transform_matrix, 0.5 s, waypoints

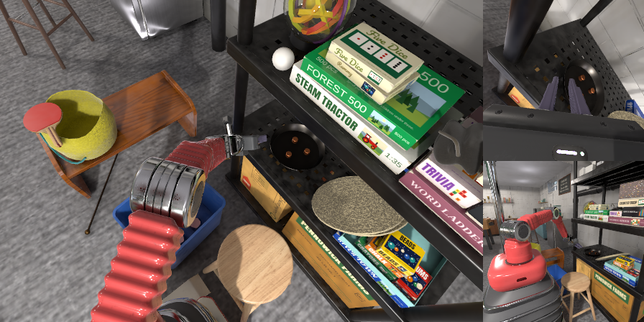R 773 430 647, 79 8 -60, 46 -72 52, 25. Camera 289 22 1567, 34 35 -87, 78 -62 6
matrix: 0.394 0.464 0.793 0.773 0.689 -0.721 0.080 0.430 0.608 0.515 -0.604 0.647; gripper: 0.025

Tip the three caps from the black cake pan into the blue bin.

matrix: 0.392 0.462 0.795 0.840 0.684 -0.724 0.084 0.429 0.615 0.511 -0.600 0.592
